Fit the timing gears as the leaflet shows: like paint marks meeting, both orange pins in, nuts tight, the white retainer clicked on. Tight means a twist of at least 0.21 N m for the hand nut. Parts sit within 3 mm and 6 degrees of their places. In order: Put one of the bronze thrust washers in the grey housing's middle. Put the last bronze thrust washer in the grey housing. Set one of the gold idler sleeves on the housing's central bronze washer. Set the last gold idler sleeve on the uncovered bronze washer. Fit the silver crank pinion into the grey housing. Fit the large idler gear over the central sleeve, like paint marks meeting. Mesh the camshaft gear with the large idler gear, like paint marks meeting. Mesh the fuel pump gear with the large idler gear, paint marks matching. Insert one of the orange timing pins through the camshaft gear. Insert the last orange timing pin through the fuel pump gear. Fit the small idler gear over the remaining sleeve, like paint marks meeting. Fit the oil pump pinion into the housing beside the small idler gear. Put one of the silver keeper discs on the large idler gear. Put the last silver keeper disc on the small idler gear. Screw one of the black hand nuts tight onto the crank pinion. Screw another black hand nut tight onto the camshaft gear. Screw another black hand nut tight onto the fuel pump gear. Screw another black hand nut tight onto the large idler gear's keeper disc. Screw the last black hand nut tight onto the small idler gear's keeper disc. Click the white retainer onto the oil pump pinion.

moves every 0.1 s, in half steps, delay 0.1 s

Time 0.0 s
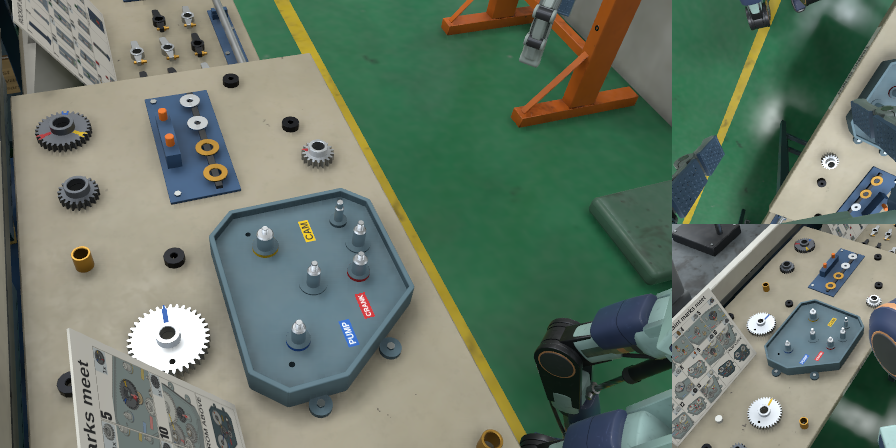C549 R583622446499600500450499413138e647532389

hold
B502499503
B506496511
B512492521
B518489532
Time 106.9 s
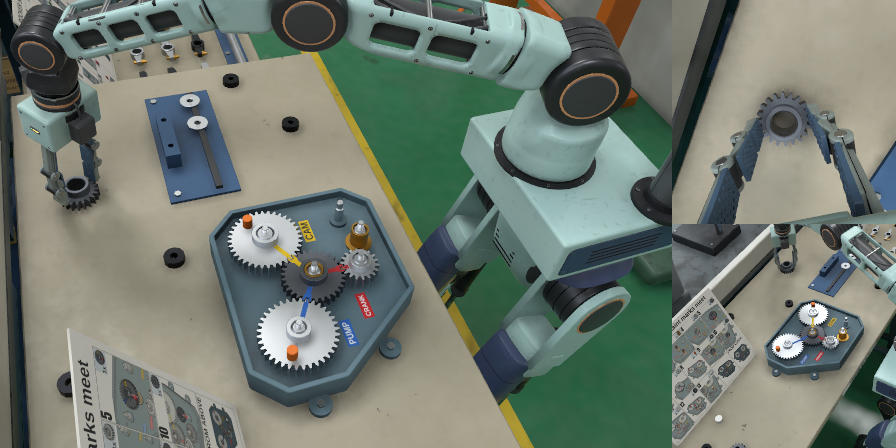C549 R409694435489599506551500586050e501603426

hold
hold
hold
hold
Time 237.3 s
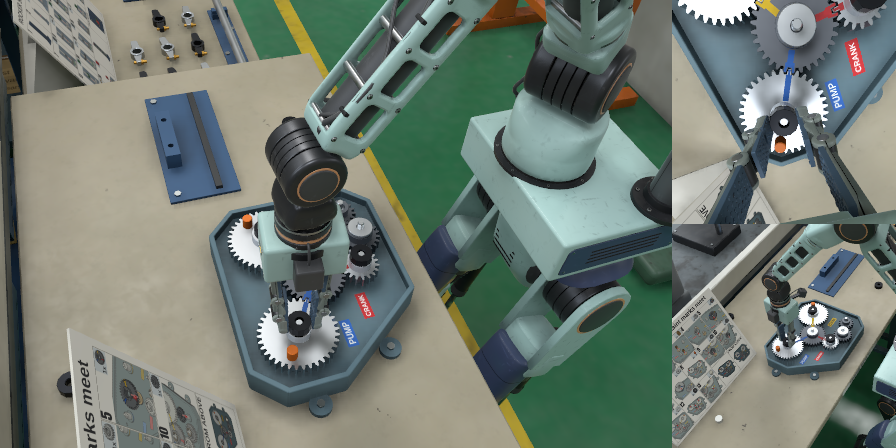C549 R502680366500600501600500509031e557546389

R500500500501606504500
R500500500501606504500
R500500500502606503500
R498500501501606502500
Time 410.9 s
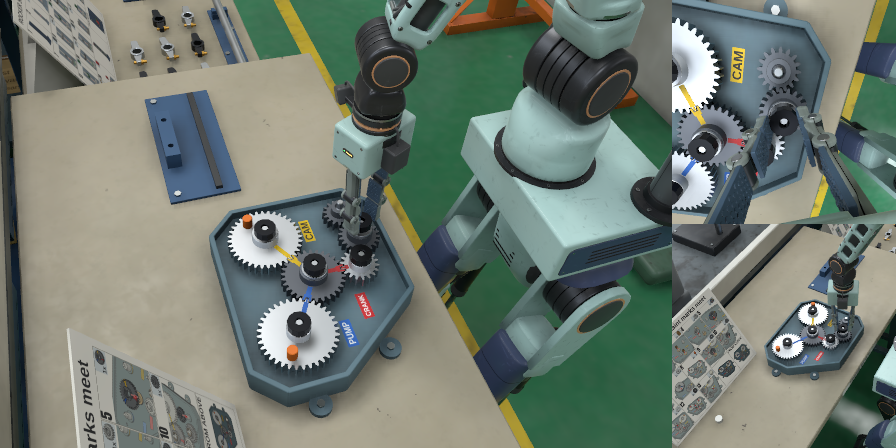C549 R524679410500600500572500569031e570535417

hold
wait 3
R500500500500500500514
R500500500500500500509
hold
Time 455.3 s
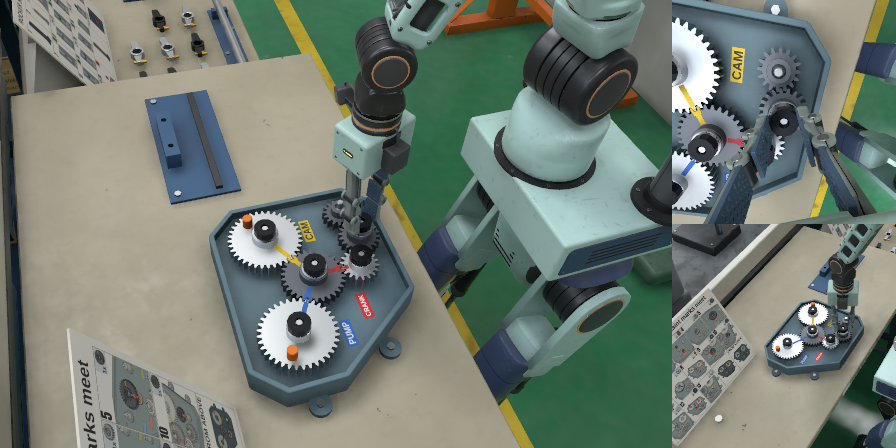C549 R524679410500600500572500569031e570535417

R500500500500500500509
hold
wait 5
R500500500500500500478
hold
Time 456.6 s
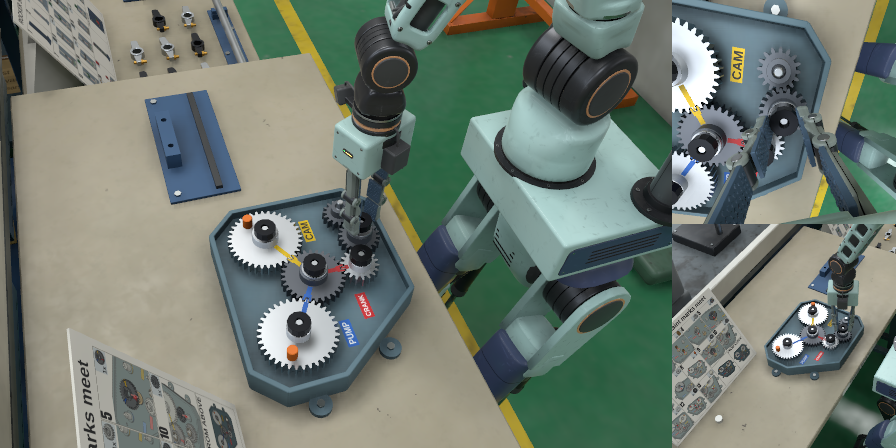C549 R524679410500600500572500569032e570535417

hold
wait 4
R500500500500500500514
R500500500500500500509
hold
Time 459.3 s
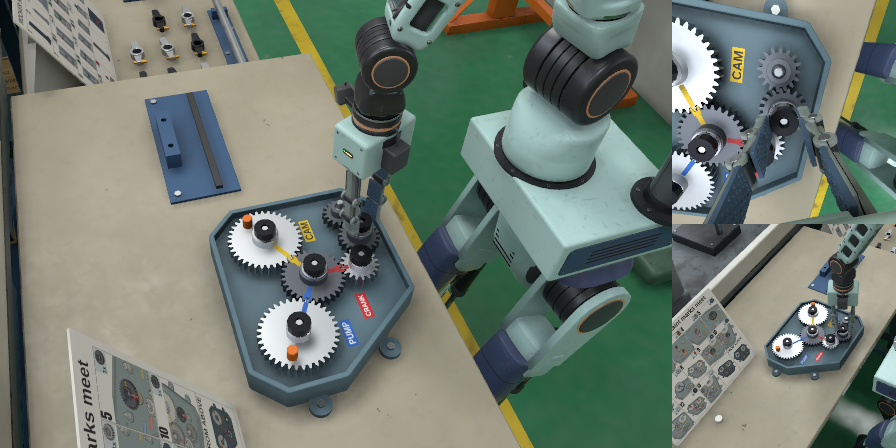C549 R524679410500600500572500570037e570535417

hold
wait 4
R500500500500500500478
hold
hold
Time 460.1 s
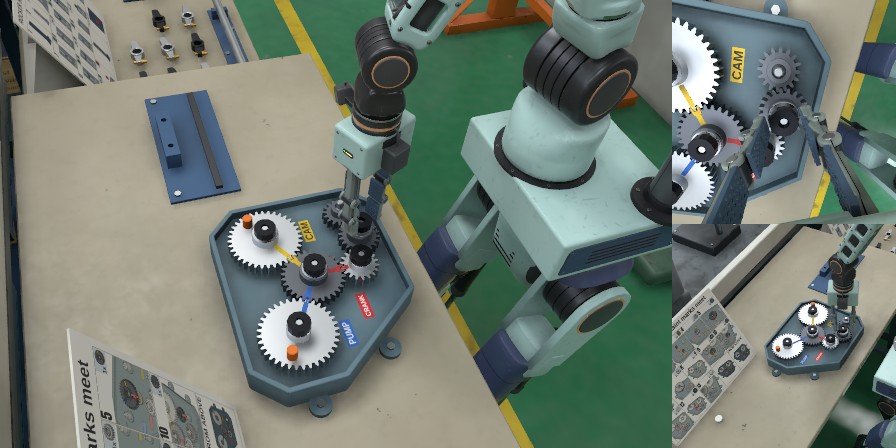C549 R524679410500600500572500570035e570535417

hold
hold
hold
hold
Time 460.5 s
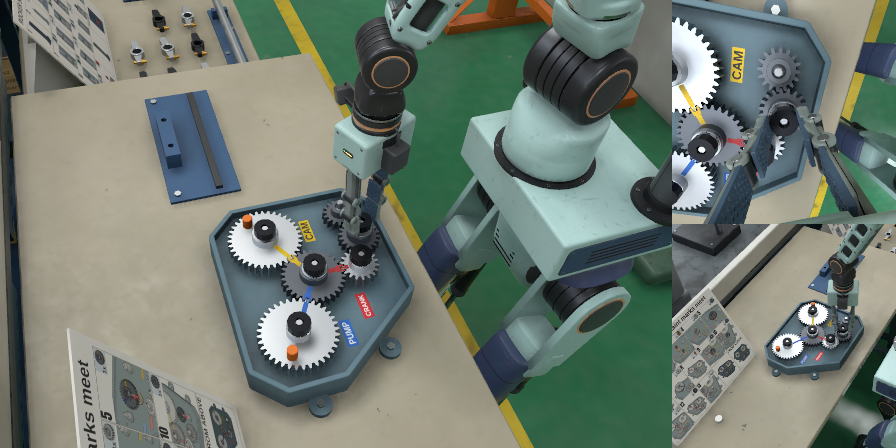C549 R524679410500600500572500570031e570535417

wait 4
R500500500500500500515
R500500500500500500509
hold
hold
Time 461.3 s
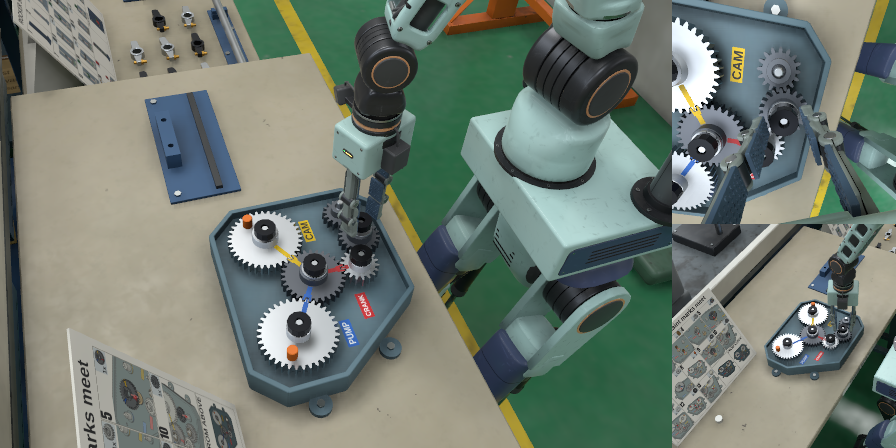C549 R524679410500600500572500570040e570535417

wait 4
R500500500500500500478
hold
hold
hold
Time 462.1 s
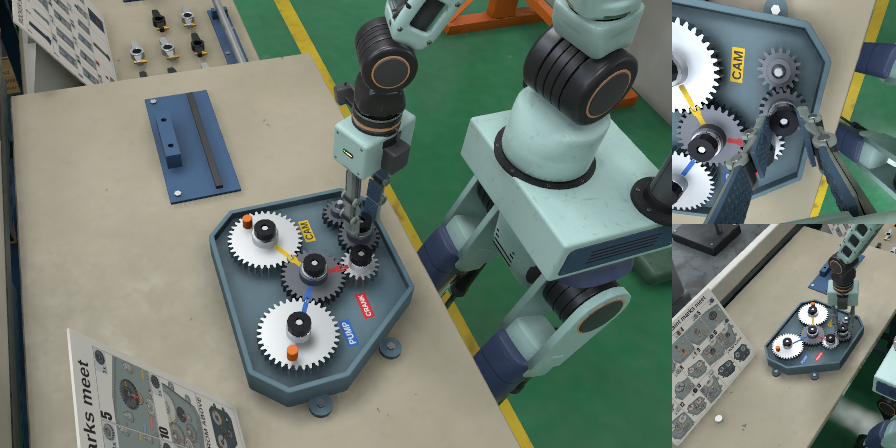C549 R524679410500600500572500570032e570535417

hold
hold
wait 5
R500500500500500500515
R500500500500500500509
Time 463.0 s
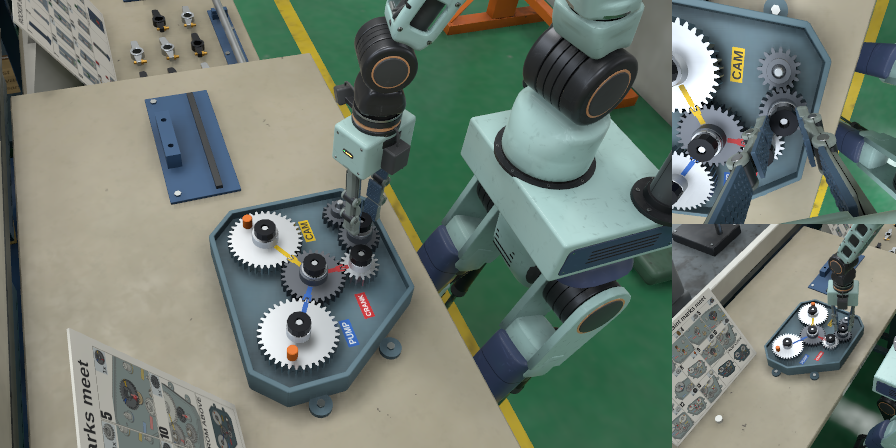C549 R524679410500600500572500570031e570535417

hold
hold
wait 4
R500500500500500500478
hold
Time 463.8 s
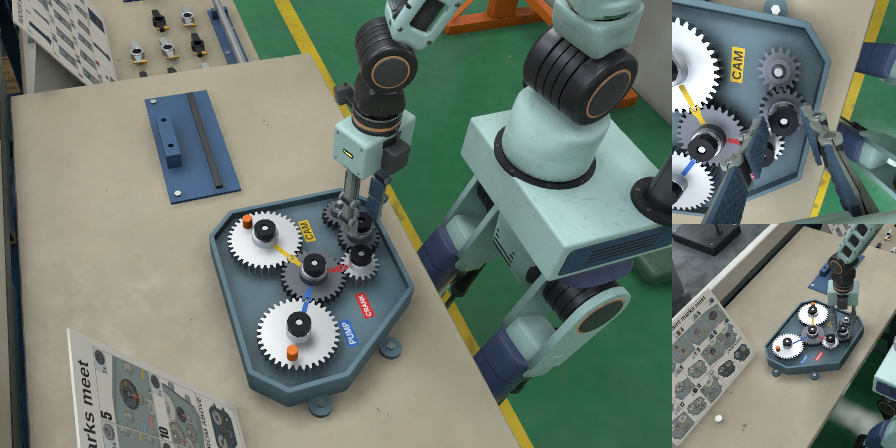C549 R524679410500600500572500570040e570535417

hold
hold
hold
hold
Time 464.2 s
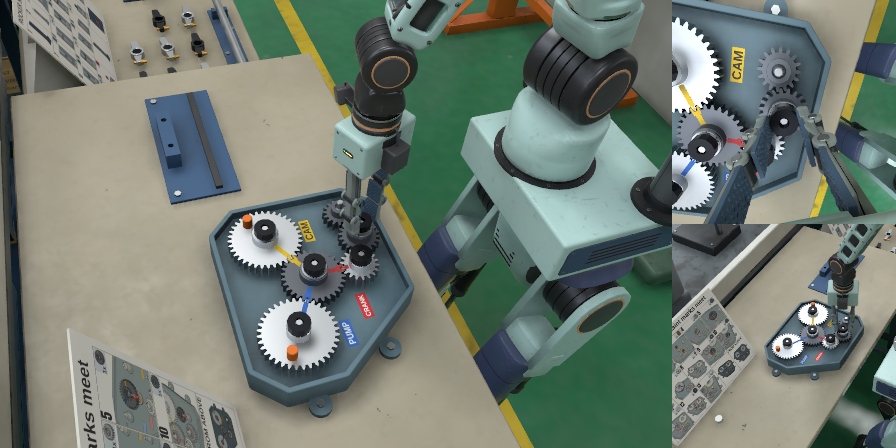C549 R524679410500600500572500570031e570535417

hold
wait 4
R500500500500500500514
R500500500500500500509
hold
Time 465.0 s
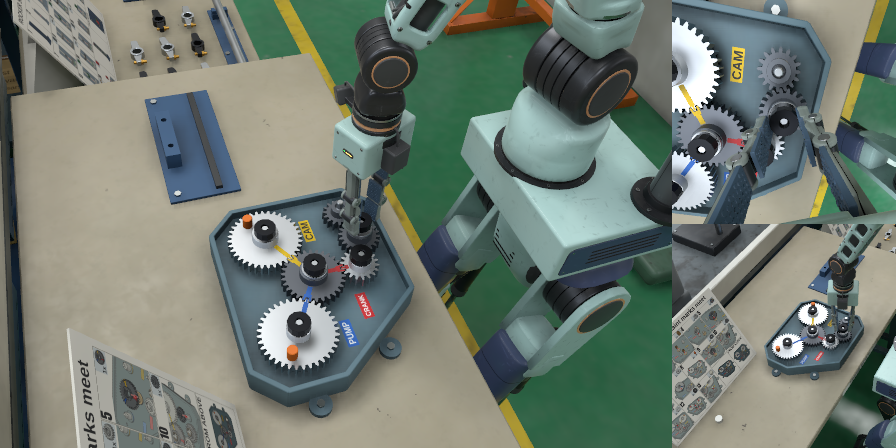C549 R524679410500600500572500570036e570535417

hold
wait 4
R500500500500500500478
hold
hold
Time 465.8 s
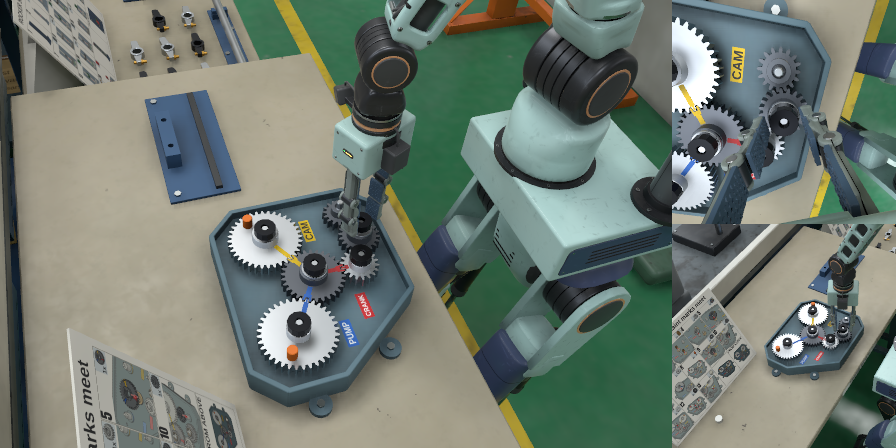C549 R524679410500600500572500570036e570535417

hold
hold
hold
hold
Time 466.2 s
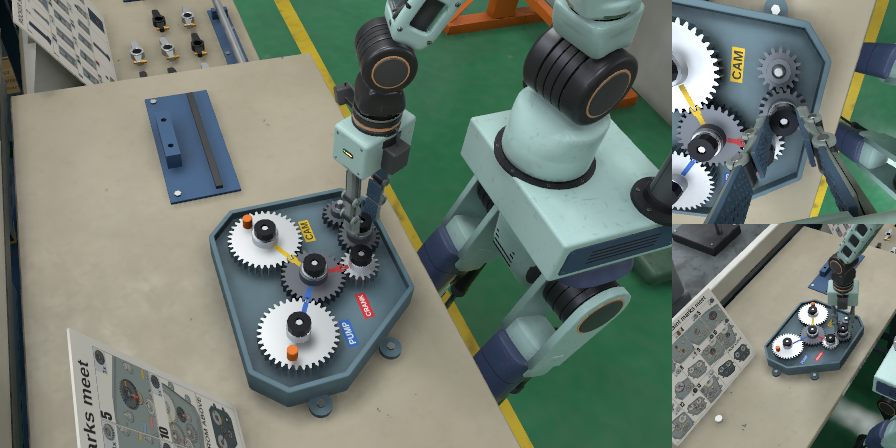C549 R524679410500600500572500570031e570535417

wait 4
R500500500500500500515
R500500500500500500509
hold
hold
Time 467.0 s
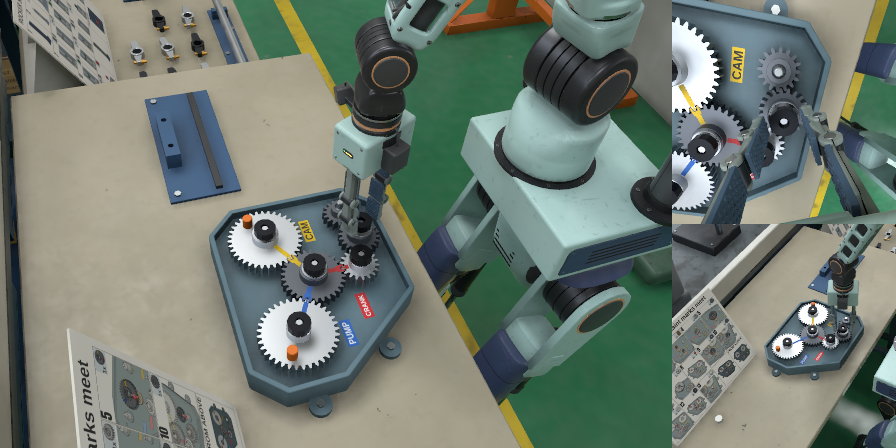C549 R524679410500600500572500570040e570535417

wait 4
R500500500500500500478
hold
hold
hold
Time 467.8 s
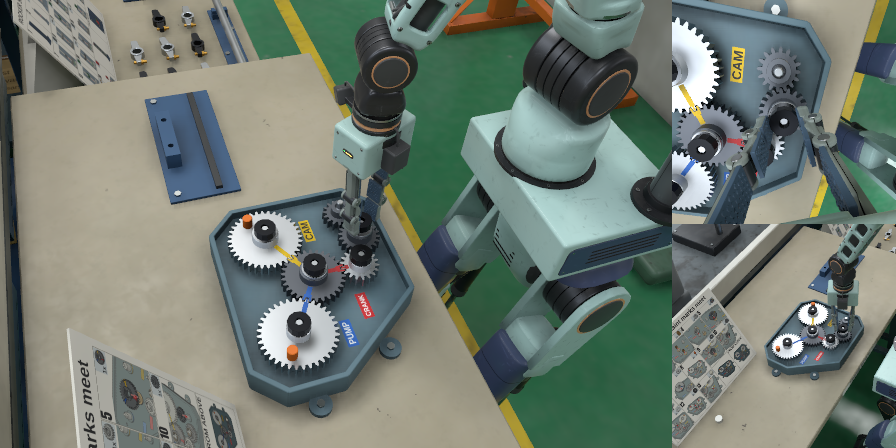C549 R524679410500600500572500570032e570535417

hold
hold
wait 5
R500500500500500500514
R500500500500500500509
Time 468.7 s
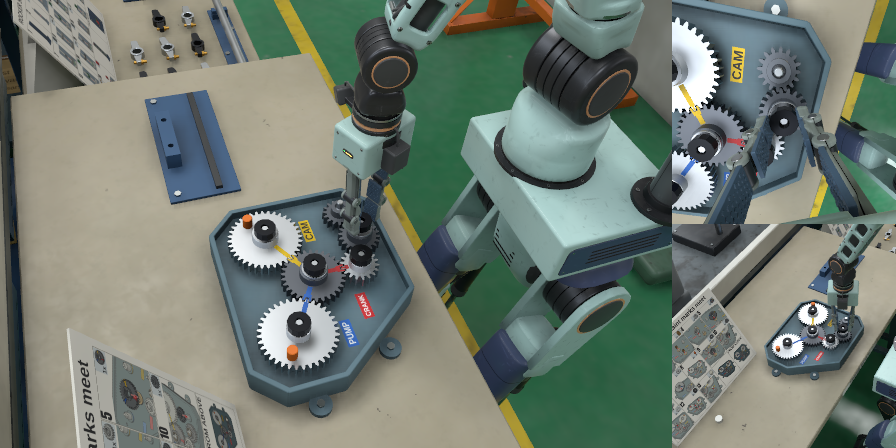C549 R524679410500600500572500570031e570535417

hold
hold
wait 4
R500500500500500500478
hold
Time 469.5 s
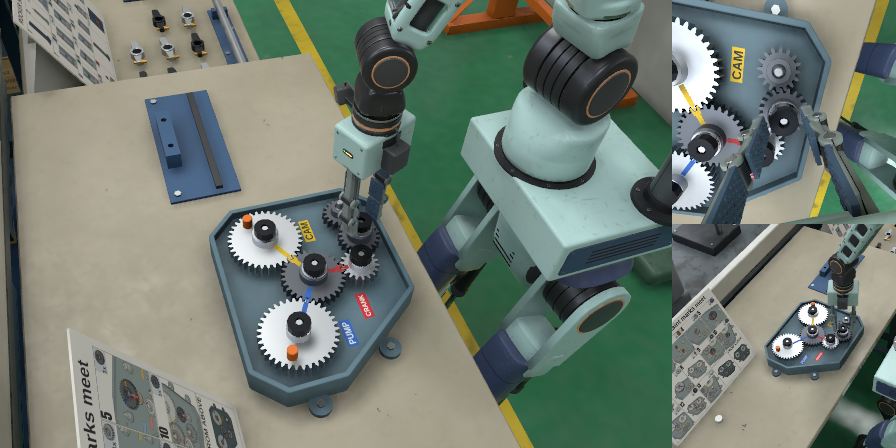C549 R524679410500600500572500570040e570535417

hold
hold
hold
hold
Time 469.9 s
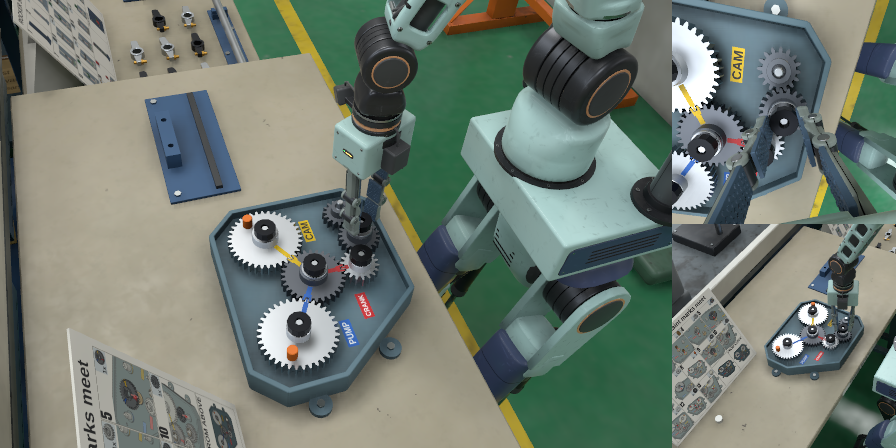C549 R524679410500600500572500570032e570535417

hold
hold
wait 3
R500500500500500500515
R500500500500500500509
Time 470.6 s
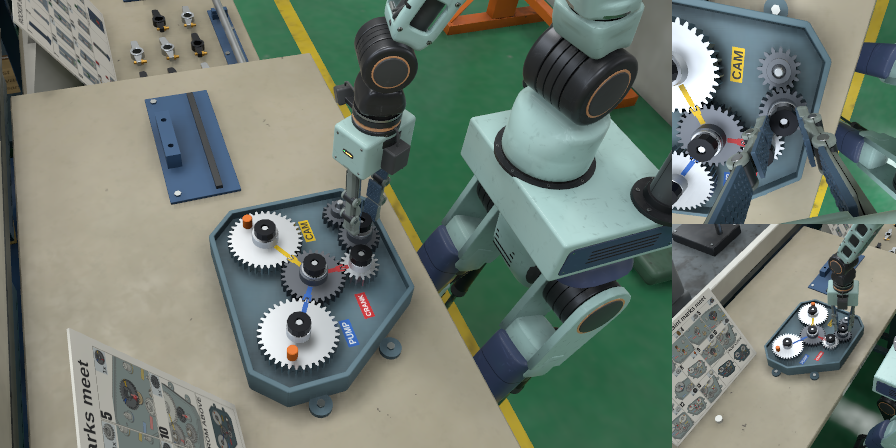C549 R524679410500600500572500570031e570535417

hold
hold
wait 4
R500500500500500500478
hold
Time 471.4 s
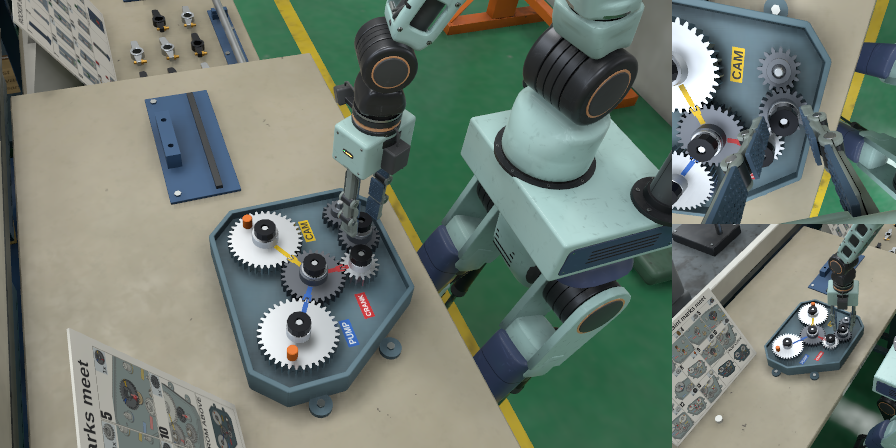C549 R524679410500600500572500570040e570535417

hold
hold
hold
hold
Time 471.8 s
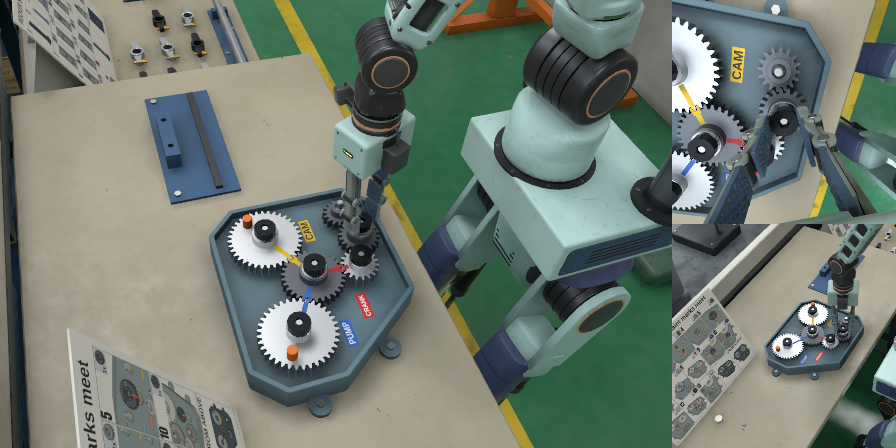C549 R524679410500600500572500570031e570535417

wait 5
R500500500500500500514
R500500500500500500509
hold
hold
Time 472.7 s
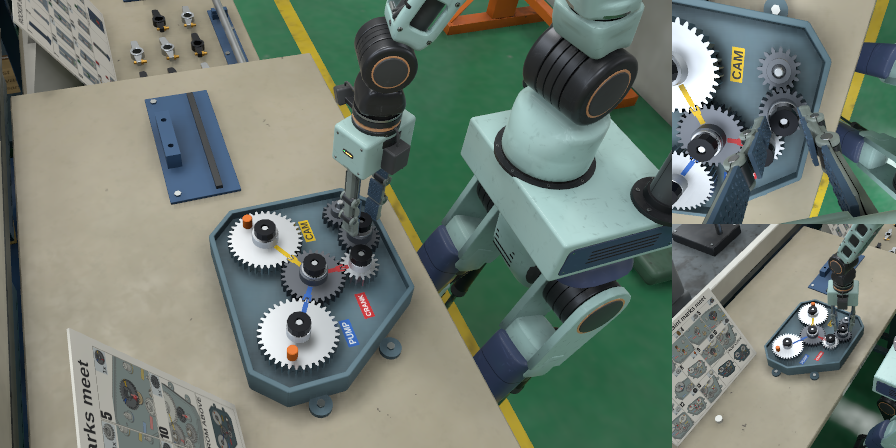C549 R524679410500600500572500570041e570535417

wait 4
R500500500500500500478
hold
hold
hold
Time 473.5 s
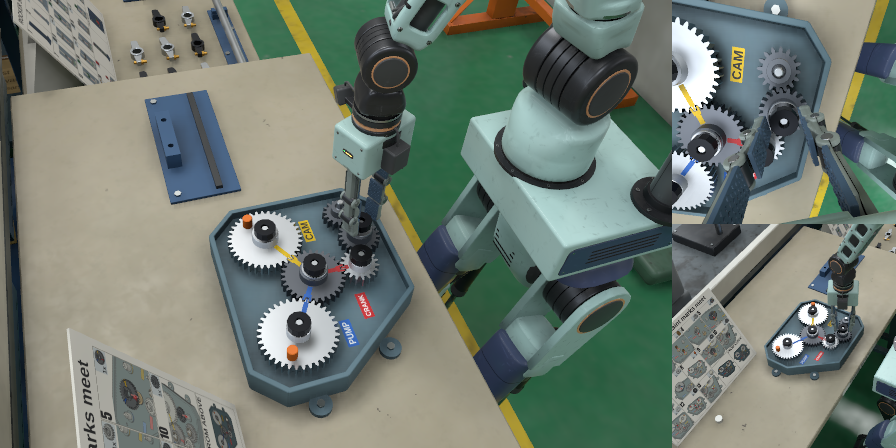C549 R524679410500600500572500570032e570535417

hold
hold
hold
hold
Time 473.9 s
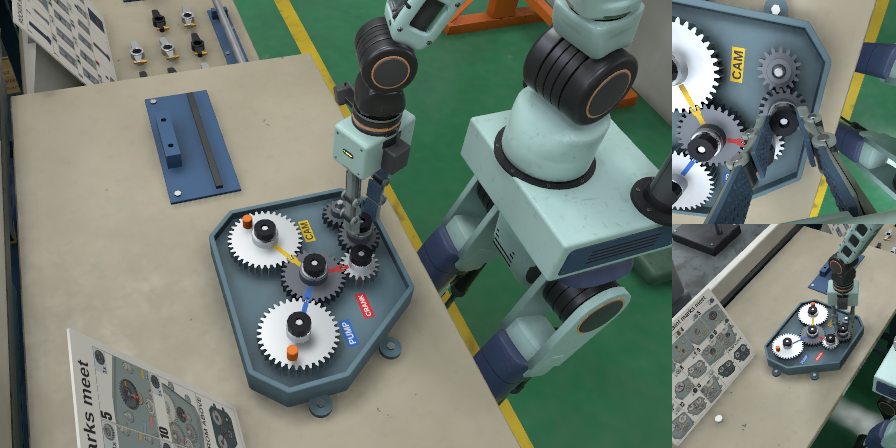C549 R524679410500600500572500570031e570535417

hold
hold
hold
R500500500500500500514
R500500500500500500509
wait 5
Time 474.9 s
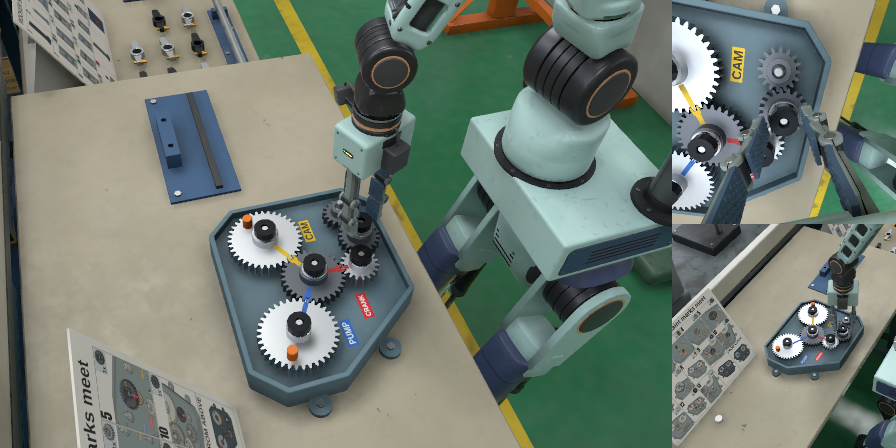C549 R524679410500600500572500570040e570535417

hold
hold
hold
R500500500500500500478
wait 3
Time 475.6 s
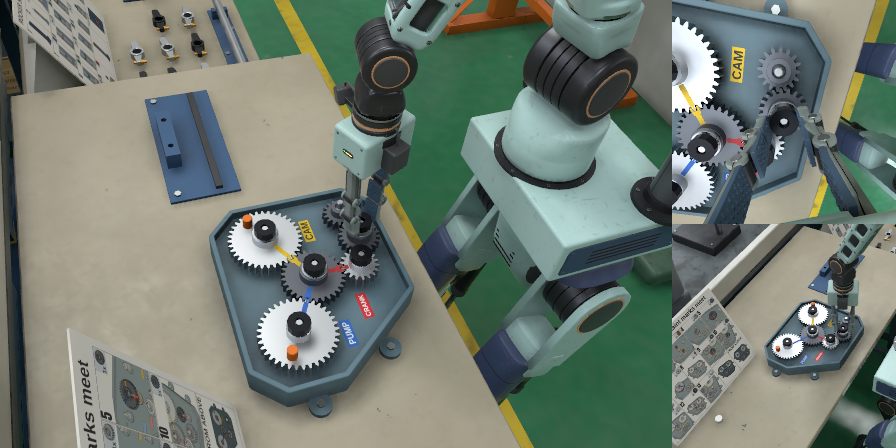C549 R524679410500600500572500570032e570535417

hold
hold
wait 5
R500500500500500500515
R500500500501500502509
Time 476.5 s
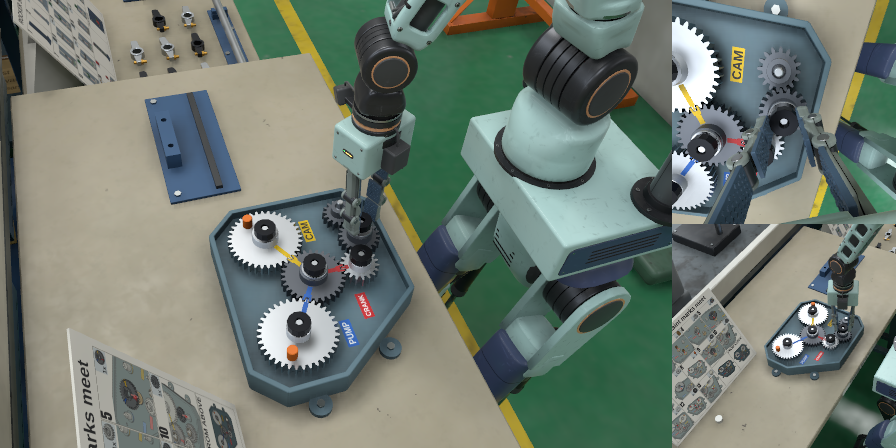C549 R524679410500600500572500570031e570535417

hold
hold
hold
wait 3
R500500500500500500478
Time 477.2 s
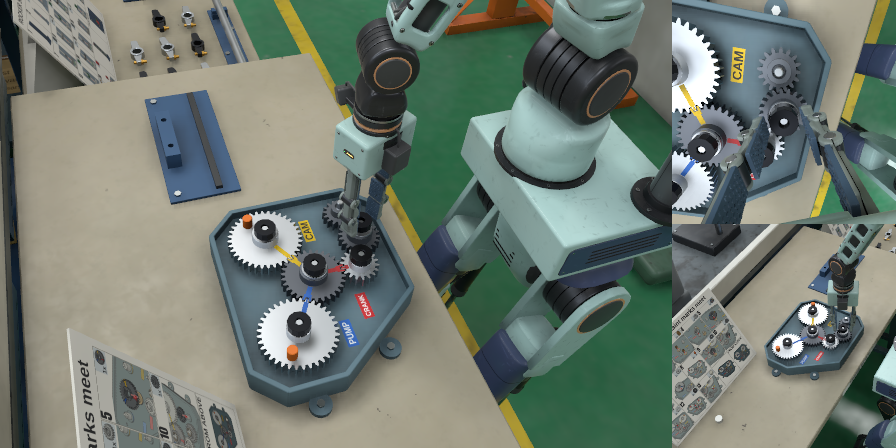C549 R524679410499600501572500570040e570535417

hold
hold
hold
hold
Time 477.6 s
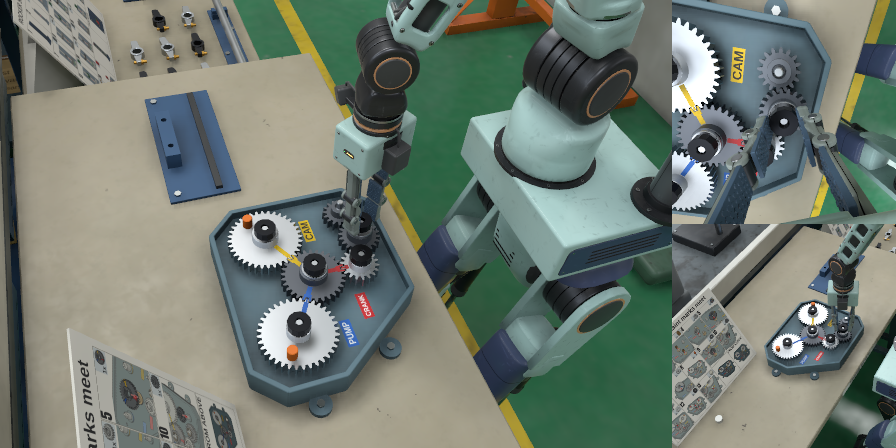C549 R524679410499600501572500570032e570535417

hold
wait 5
R500500500500500500514
R500500500500500500509
hold
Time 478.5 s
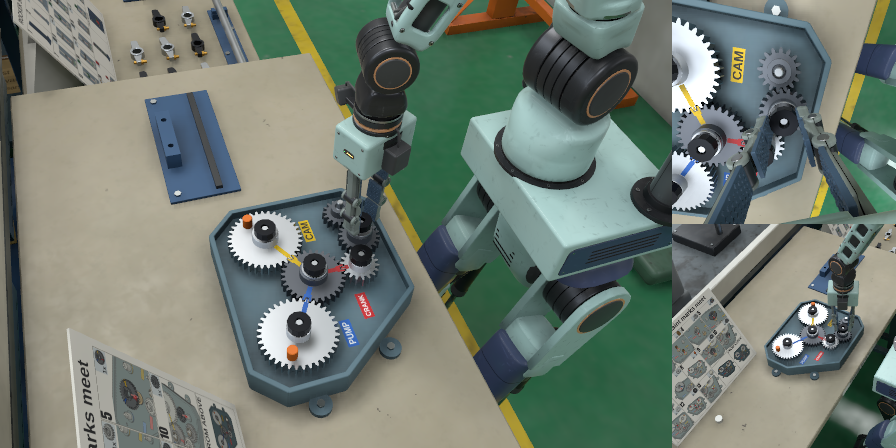C549 R524679410499600501572500570031e570535417

hold
hold
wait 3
R500500500500500500478
hold
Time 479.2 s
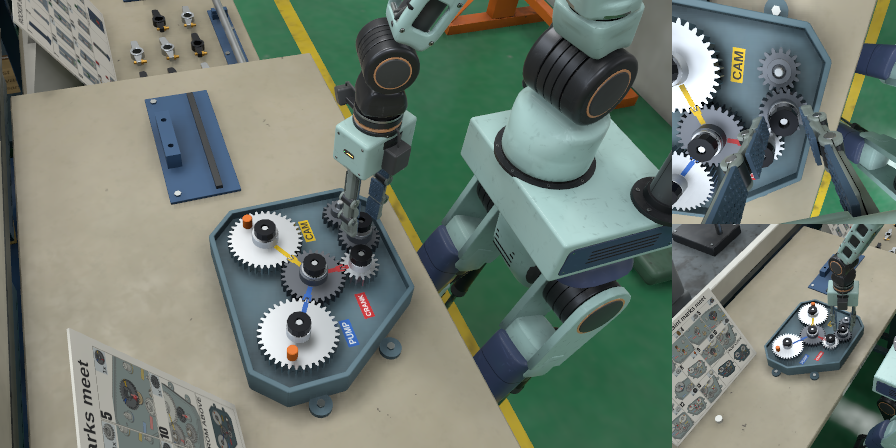C549 R524679410499600501572500570040e570535417

hold
hold
hold
hold
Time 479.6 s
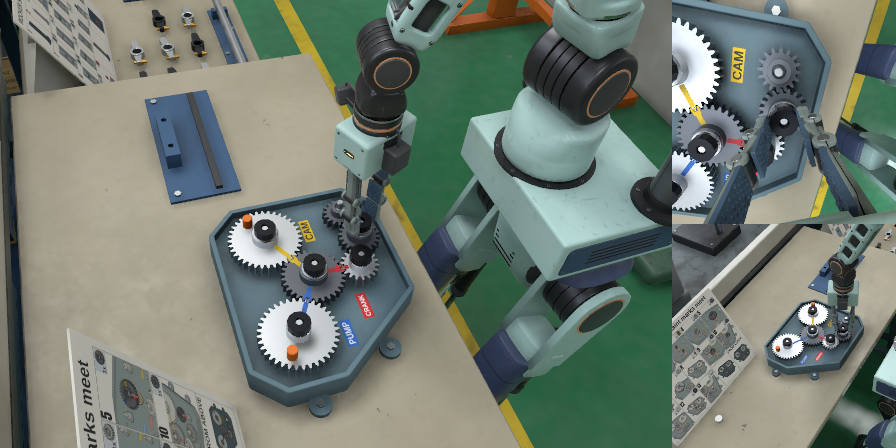C549 R524679410499600501572500570031e570535417

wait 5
R500500500500500500515
R500500500500500500509
hold
hold
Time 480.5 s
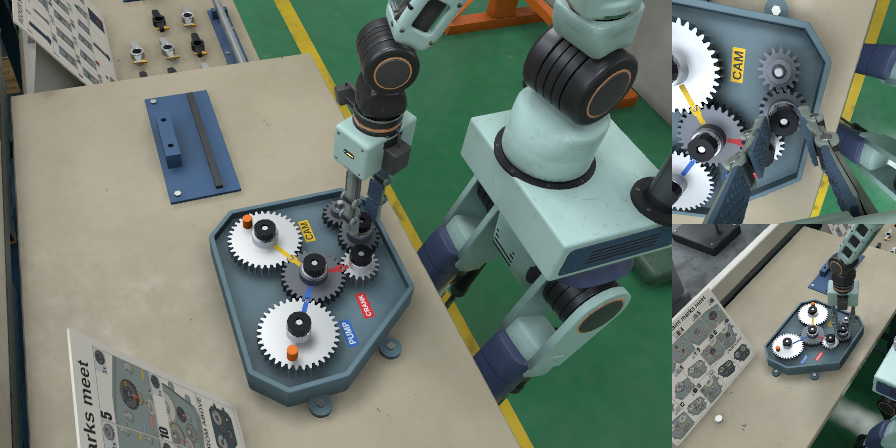C549 R524679410499600501572500570040e570535417

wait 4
R500500500500500500478
hold
hold
hold
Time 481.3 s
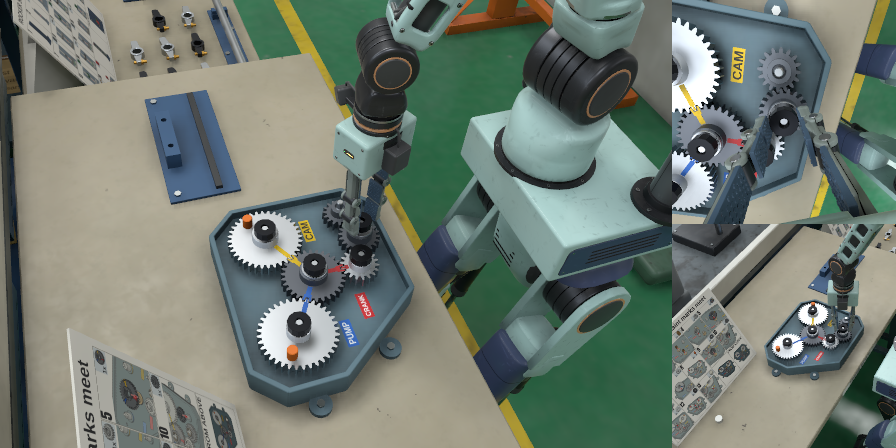C549 R524679410499600501572500570032e570535417

hold
hold
hold
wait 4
R500500500500500500515
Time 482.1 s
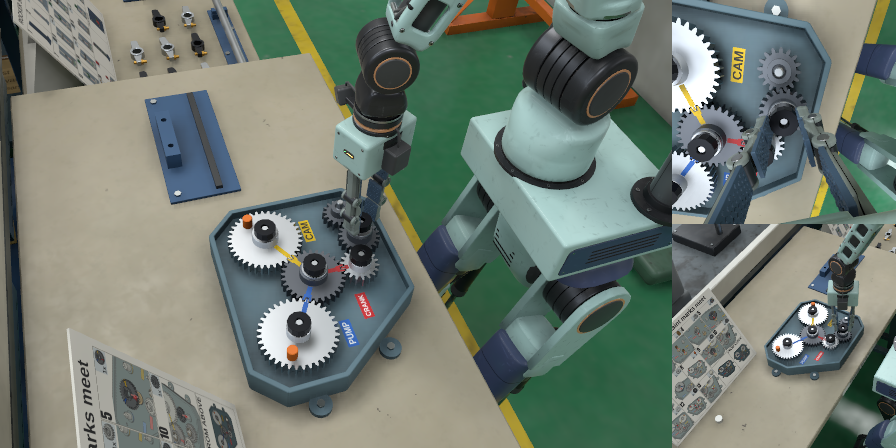C549 R524679410499600501572500570031e570535417

R500500500500500500509
hold
hold
hold
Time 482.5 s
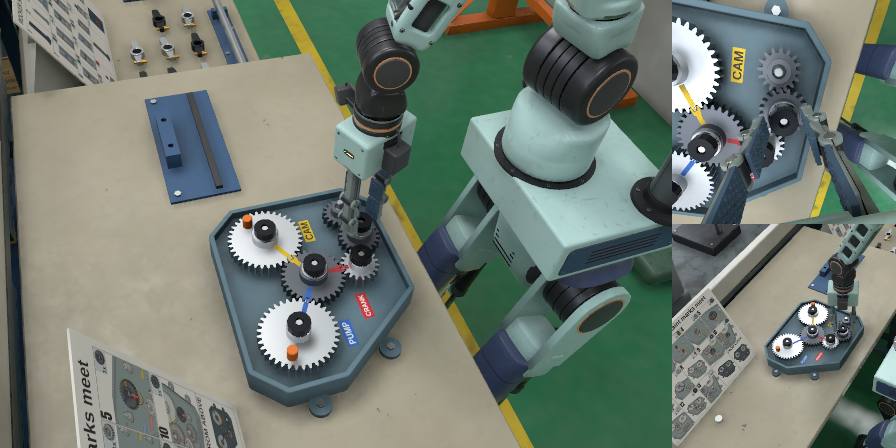C549 R524679410499600501572500570040e570535417

hold
hold
hold
R500500500500500500478
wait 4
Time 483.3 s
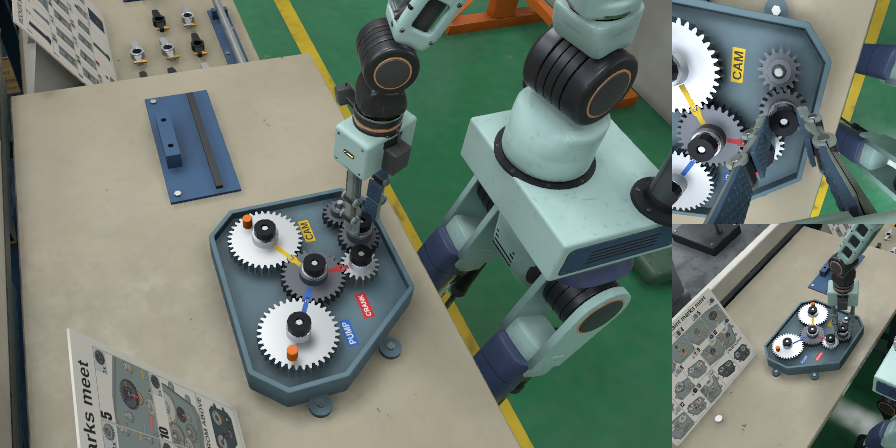C549 R524679410499600501572500570032e570535417

hold
hold
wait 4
R500500500500500500514
R500500500500500500509
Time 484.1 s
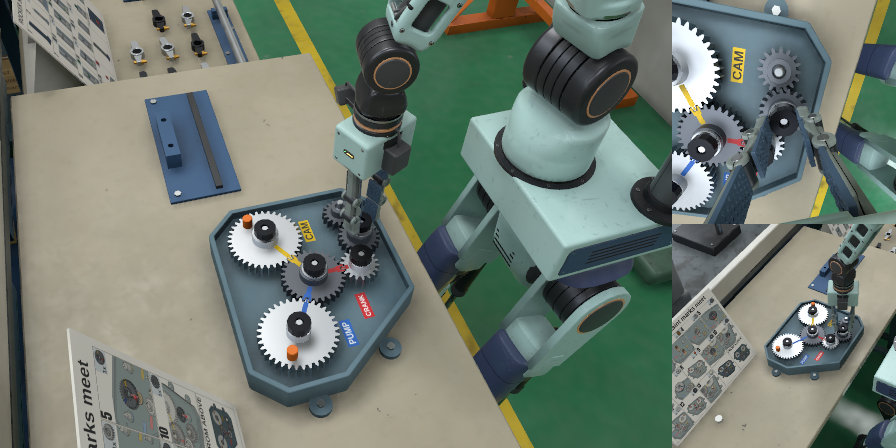C549 R524679410499600501572500570031e570535417

hold
hold
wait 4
R500500500500500500478
hold
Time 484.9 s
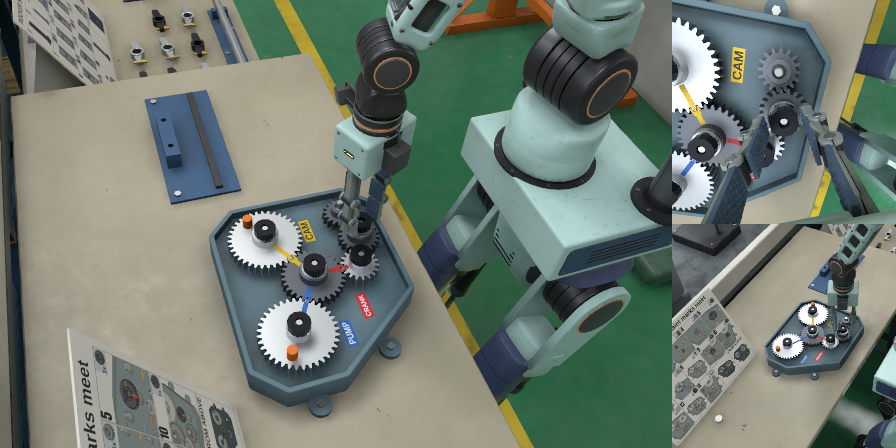C549 R524679410499600501572500570040e570535417

hold
hold
hold
hold
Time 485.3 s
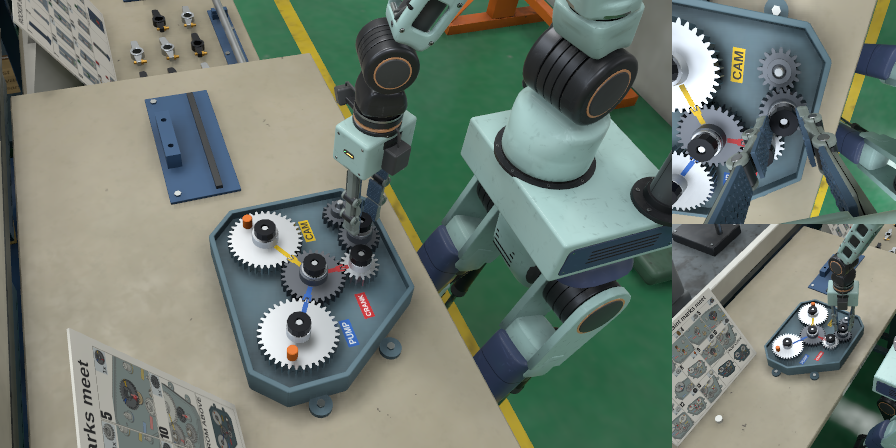C549 R524679410499600501572500570031e570535417

hold
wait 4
R500500500500500500515
R500500500500500500509
hold
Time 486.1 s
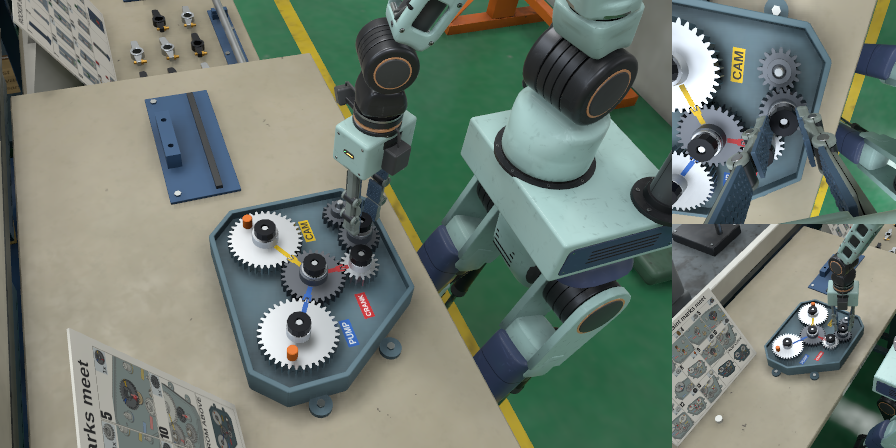C549 R524679410499600501572500570033e570535417

hold
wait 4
R500500500500500500478
hold
hold
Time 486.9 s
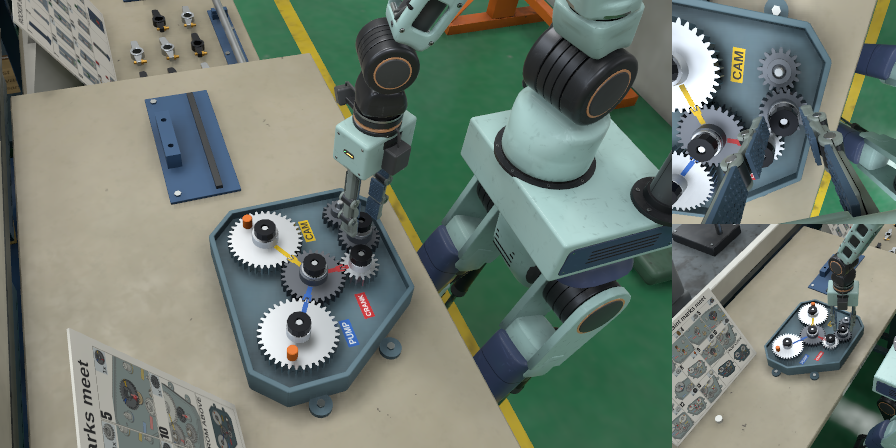C549 R524679410499600501572500570038e570535417

hold
hold
hold
hold
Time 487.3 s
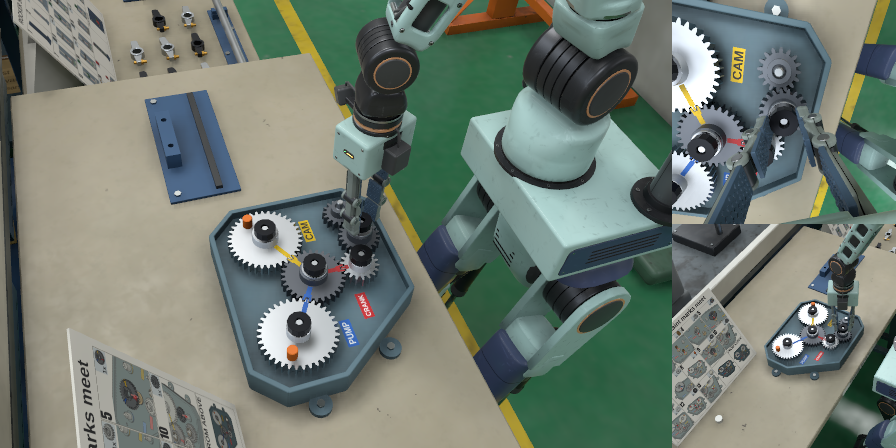C549 R524679410499600501572500570031e570535417

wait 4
R500498500500500500515
R500498500500500500509
hold
hold
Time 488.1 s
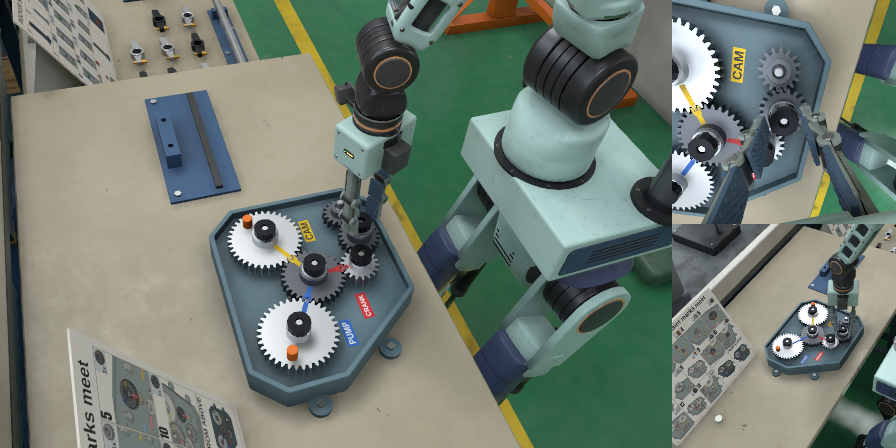C549 R524679410499600501572500570041e570535417

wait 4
R500502500500500500478
hold
hold
hold
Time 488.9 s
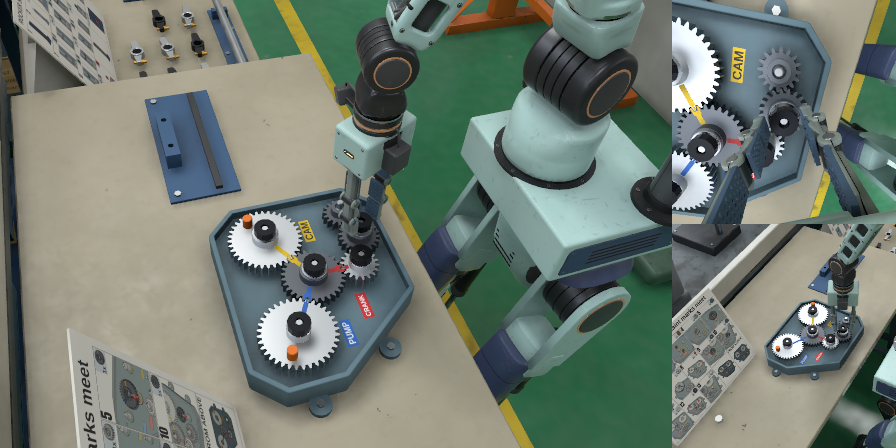C549 R524679410499600501572500570035e570535417

hold
hold
hold
hold
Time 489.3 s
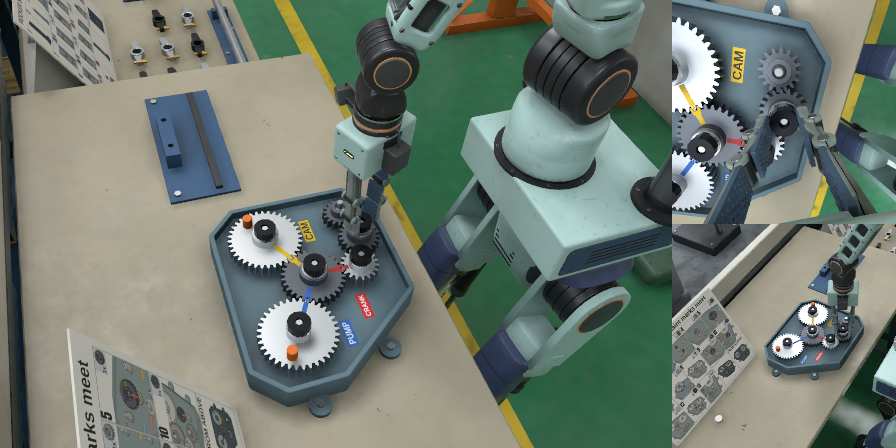C549 R524679410499600501571500570031e570535417

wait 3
R500498500498502501515
R500498500498502501509
R499498498500500500500
R500500500
hold
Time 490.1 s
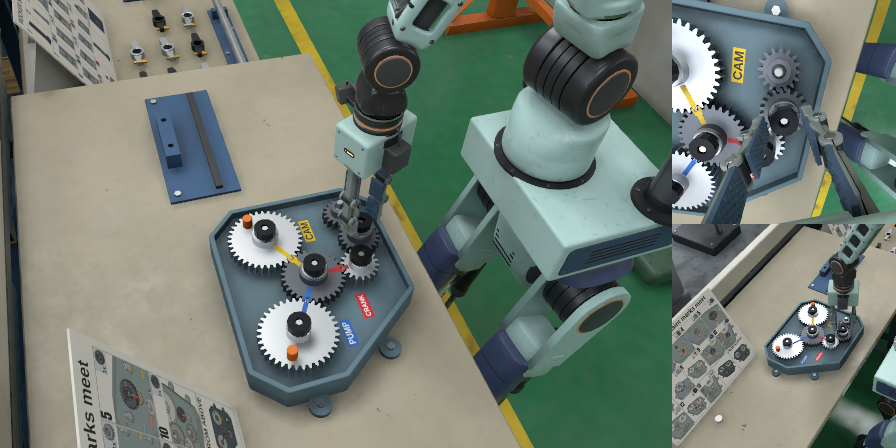C549 R524679410499600500572501569040e570534417

hold
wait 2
R500500500500500500478
hold
hold
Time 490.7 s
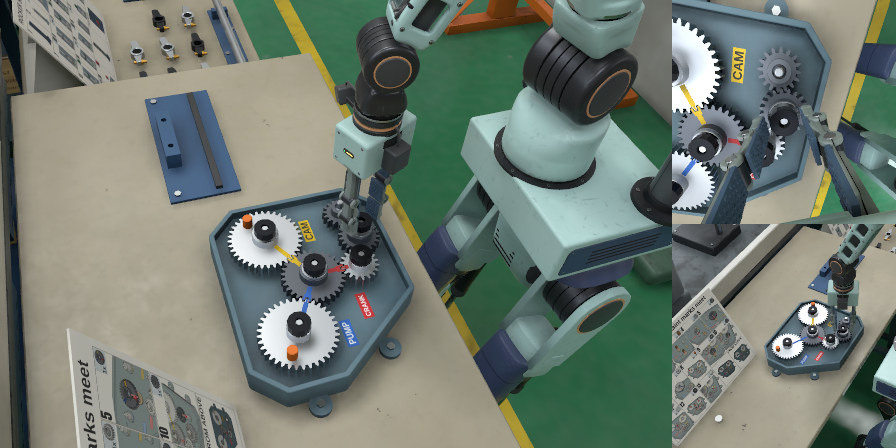C549 R524679410499600500572500570040e570535417

hold
hold
hold
hold
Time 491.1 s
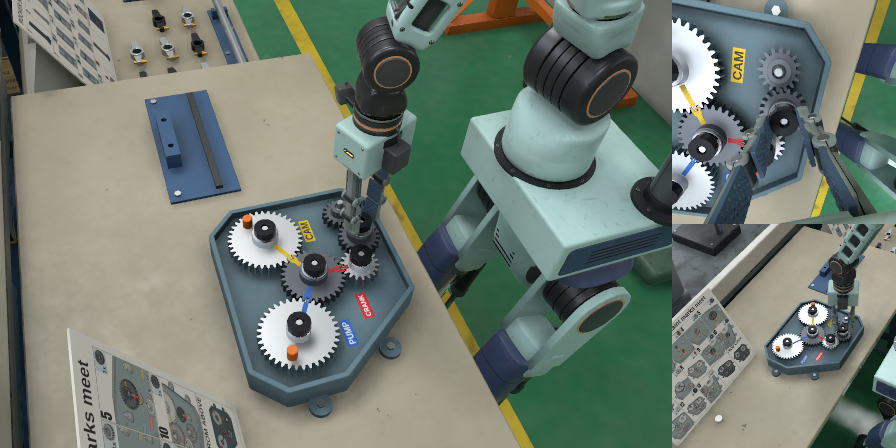C549 R524679410499600500572500570031e570535417

hold
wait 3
R499500498500500500514
R499500498500500500509
R500500500
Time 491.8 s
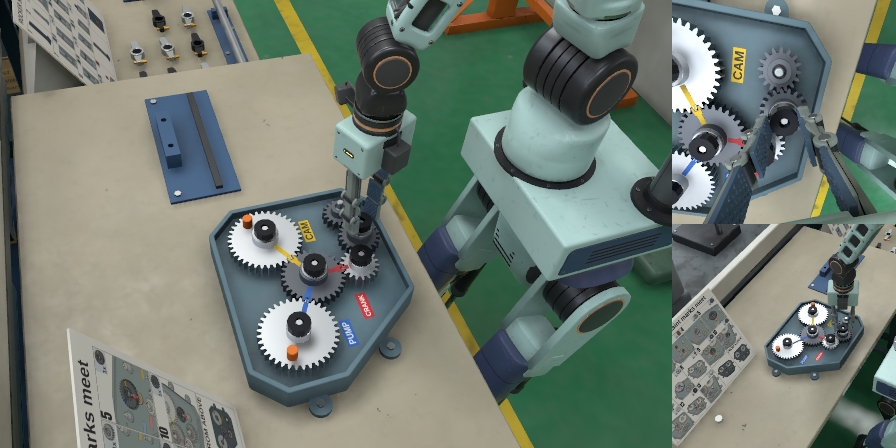C549 R524679410499600500572500570037e570535417

hold
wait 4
R500500500500500500478
hold
hold
